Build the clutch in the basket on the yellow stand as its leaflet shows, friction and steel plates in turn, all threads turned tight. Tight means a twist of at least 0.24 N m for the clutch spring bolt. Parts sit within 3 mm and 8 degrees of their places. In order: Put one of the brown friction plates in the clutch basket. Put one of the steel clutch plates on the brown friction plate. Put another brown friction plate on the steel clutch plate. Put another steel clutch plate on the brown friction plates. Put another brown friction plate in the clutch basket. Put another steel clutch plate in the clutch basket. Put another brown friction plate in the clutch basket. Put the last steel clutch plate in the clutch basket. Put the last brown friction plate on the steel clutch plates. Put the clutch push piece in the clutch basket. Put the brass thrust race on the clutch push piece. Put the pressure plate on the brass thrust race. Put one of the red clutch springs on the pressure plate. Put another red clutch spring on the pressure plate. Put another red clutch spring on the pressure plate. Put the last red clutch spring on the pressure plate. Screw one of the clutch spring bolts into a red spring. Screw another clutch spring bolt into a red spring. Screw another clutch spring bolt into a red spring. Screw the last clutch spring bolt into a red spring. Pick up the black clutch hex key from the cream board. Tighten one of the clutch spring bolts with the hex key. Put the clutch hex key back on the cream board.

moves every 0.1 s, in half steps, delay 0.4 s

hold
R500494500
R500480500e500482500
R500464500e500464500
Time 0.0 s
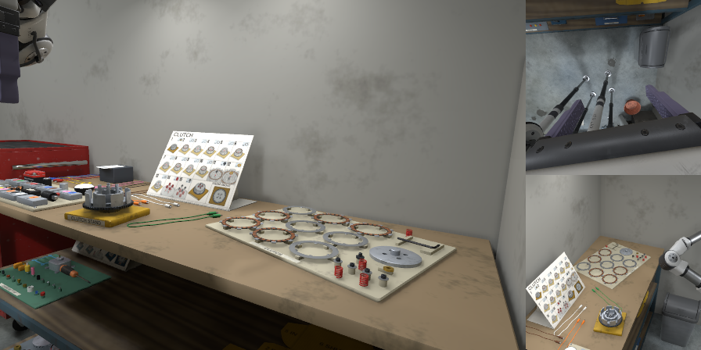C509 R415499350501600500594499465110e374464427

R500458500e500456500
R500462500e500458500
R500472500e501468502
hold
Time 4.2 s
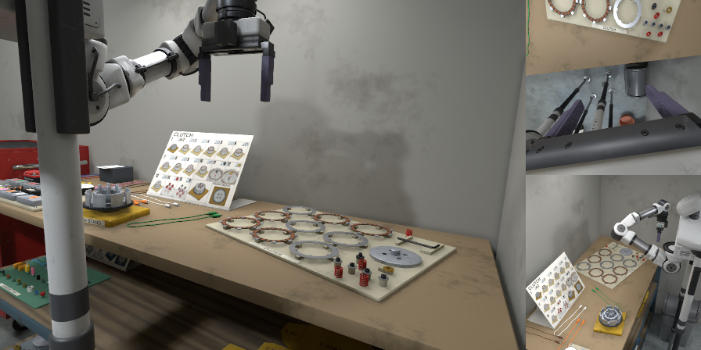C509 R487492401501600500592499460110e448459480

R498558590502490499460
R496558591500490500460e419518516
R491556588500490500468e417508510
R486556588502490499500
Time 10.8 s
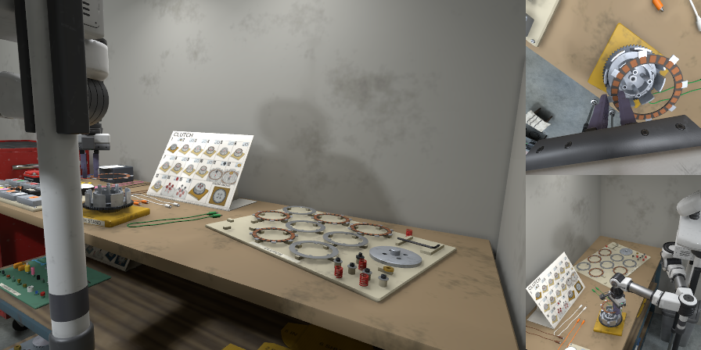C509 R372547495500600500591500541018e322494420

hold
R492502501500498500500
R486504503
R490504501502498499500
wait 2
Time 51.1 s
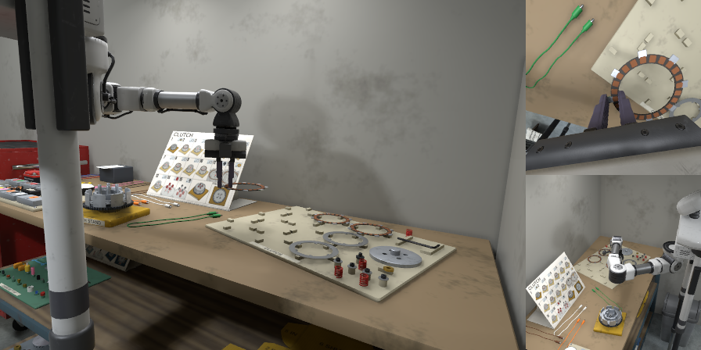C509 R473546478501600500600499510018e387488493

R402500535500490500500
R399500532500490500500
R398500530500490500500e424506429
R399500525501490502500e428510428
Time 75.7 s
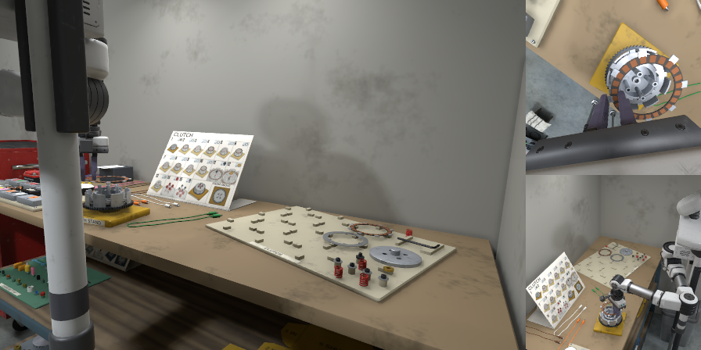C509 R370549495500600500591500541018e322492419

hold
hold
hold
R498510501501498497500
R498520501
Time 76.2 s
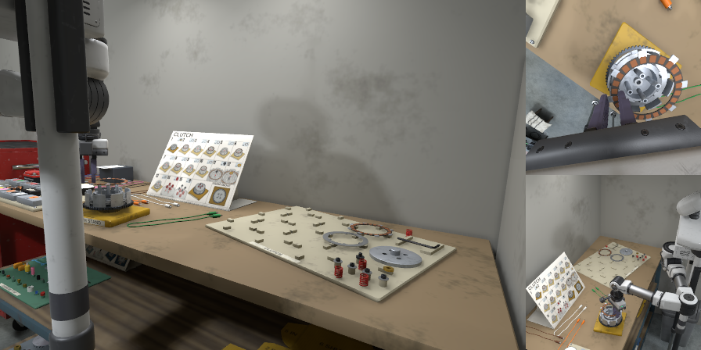C509 R370550495499600500591501541018e322493419

R500522500
R500518500
R500516500
R500514500499500498510
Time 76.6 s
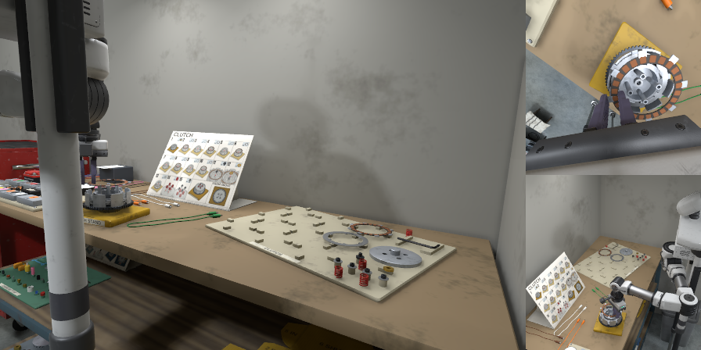C509 R370552495500600500591499541018e322494419

R500508500499500498509
hold
hold
hold
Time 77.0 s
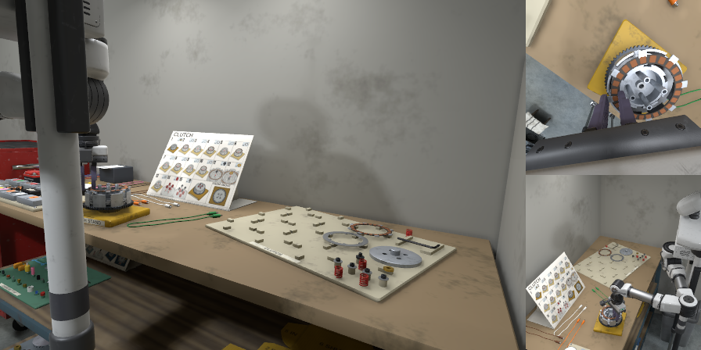C509 R370556495501600500591499541018e322496419

hold
hold
hold
R500488500
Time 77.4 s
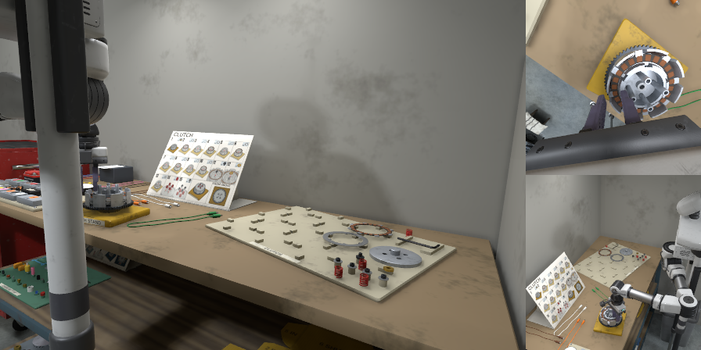C509 R370556495501600500591499542027e322497418

R500476500
R500462500
R506454500
R540460505500504500500
R579472508500510500496
R603486508500512500500
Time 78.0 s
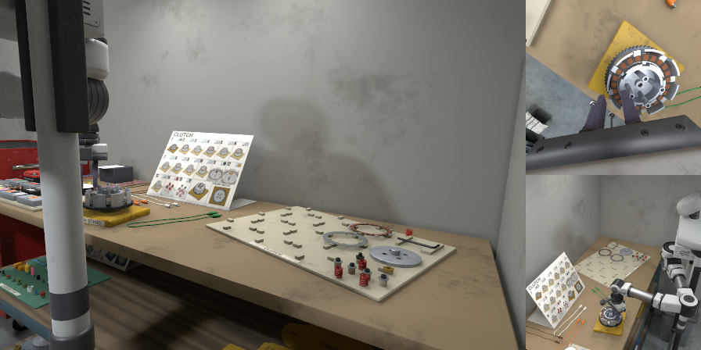C509 R370553495501600500591499541027e321495418

R608496506500512500500
R609500502500512500500
R608502500500512500500e535502587
R609502497500512500500e542502589
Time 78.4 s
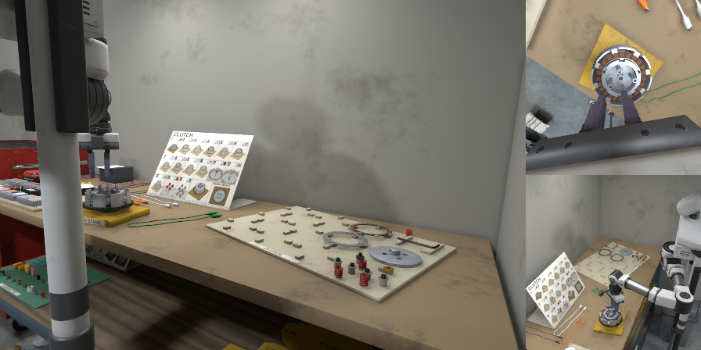C509 R381545496501600500593499537027e323491425

R609500495500512500500e551498590
R607498492500510500500e559496589
R609500489500512500500
R608500487499512498500
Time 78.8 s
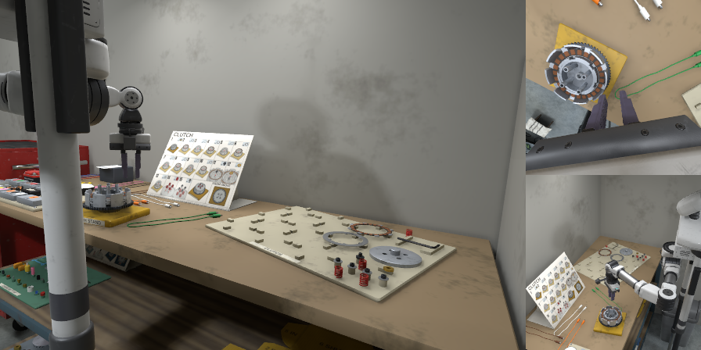C509 R405545497501600500596499529023e329489444

R607500485499512498500
R606500482502512499500
R605500480502512499500
R605500480500512500500
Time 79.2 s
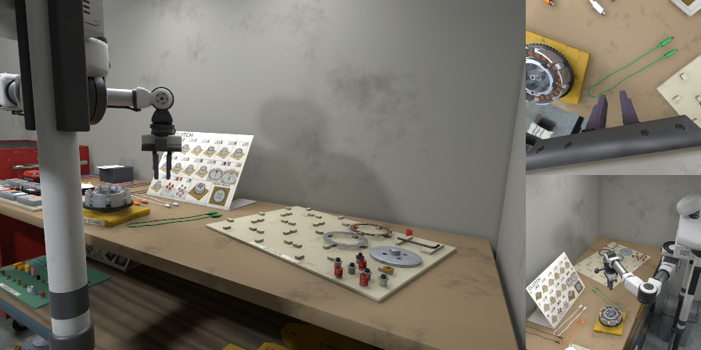C509 R429545495500600500598500520023e342488464

R606500477500512500500
R605500473500512500500
R604500471499512498500
R604500471499510498500
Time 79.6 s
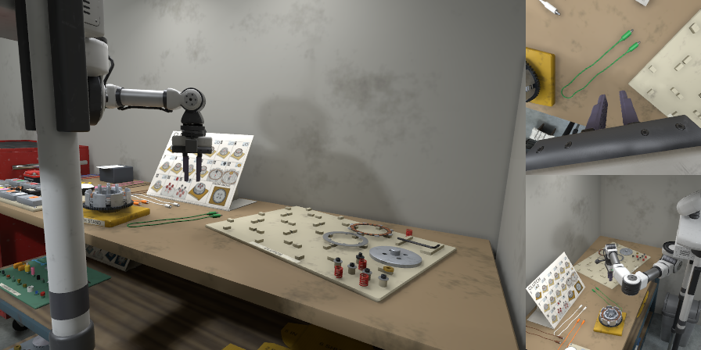C509 R452545492500600500599500511023e360487480

R604500471502510499500
R604500470502512499500
R603500468500512500500
R602500466500512500500
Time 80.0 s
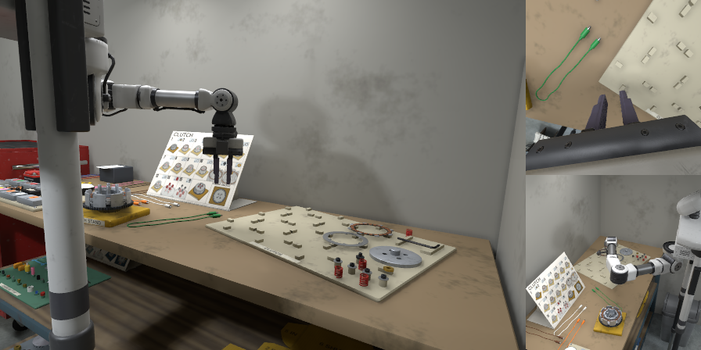C509 R475545486500600500600500502023e383486491

R604500465499512498500
R604500465501512497500
R602502466502512499500e604508482
R602504464500512500500
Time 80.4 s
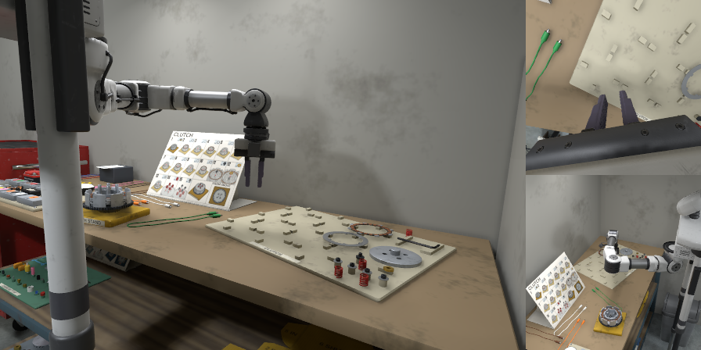C509 R498545479499600500600501494023e407486496

R602510464500512500500
R596526466502512499500
R586548467501512497500
R570568475499512498500
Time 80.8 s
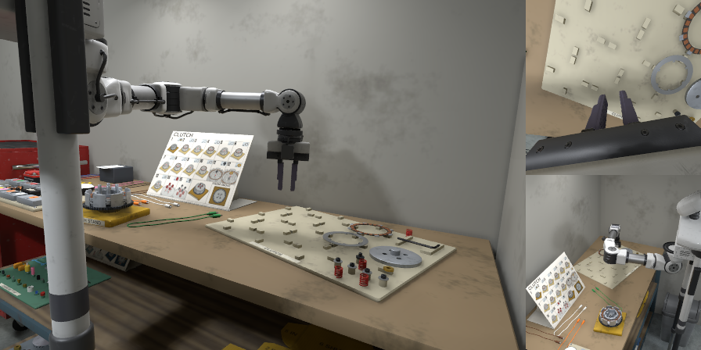C509 R521546472500600500599500485023e431486494

R549580483500510500500
R525570491502506499500
R508550497501504497500
R500526500
